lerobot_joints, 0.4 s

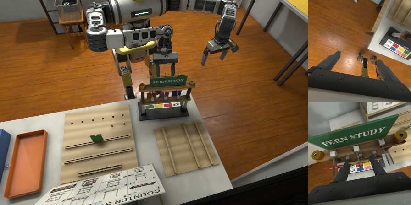R joints 102 13 -96 105 67 -95 107, 469 -12 255, 56 -16 -82, -27 -96 0, 58. L joints 90 57 -77 101 -87 103 -136, 444 278 253, 0 0 -100, 0 -100 0, 110. Torso joints 438. Base. Camera 980 -308 898, -51 24 -83, 39 92 3
{"right_j1.pos": 102.0, "right_j2.pos": 12.5, "right_j3.pos": -95.7, "right_j4.pos": 104.6, "right_j5.pos": 66.8, "right_j6.pos": -94.7, "right_j7.pos": 106.7, "right_grip.pos": 53, "left_j1.pos": 90.0, "left_j2.pos": 56.8, "left_j3.pos": -76.9, "left_j4.pos": 100.9, "left_j5.pos": -87.4, "left_j6.pos": 102.8, "left_j7.pos": -135.6, "left_grip.pos": 100, "t1.pos": 438.5, "forward.pos": 0.0, "left.pos": 0.0, "turn_left.pos": 0.0}

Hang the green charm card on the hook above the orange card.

{"right_j1.pos": 106.4, "right_j2.pos": 12.5, "right_j3.pos": -92.2, "right_j4.pos": 107.7, "right_j5.pos": 72.3, "right_j6.pos": -98.4, "right_j7.pos": 108.3, "right_grip.pos": 53, "left_j1.pos": 90.0, "left_j2.pos": 56.8, "left_j3.pos": -76.9, "left_j4.pos": 101.0, "left_j5.pos": -87.4, "left_j6.pos": 102.8, "left_j7.pos": -135.5, "left_grip.pos": 100, "t1.pos": 438.5, "forward.pos": 0.2, "left.pos": 0.0, "turn_left.pos": 0.0}
